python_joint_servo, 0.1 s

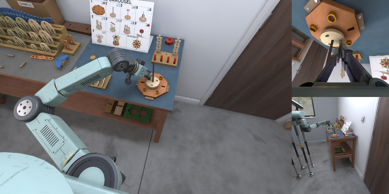R joints -69 91 75 120 89 66 155, 742 -26 931, 46 -40 -79, 50 85 -13, 5. Torso joints 609. Base. Camera 253 -129 1541, 50 12 -86, 24 -97 0
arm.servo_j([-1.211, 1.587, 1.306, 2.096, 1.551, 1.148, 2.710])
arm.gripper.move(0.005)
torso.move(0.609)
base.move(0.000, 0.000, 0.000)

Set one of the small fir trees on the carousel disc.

arm.servo_j([-1.211, 1.578, 1.320, 2.095, 1.558, 1.144, 2.710])
arm.gripper.move(0.000)
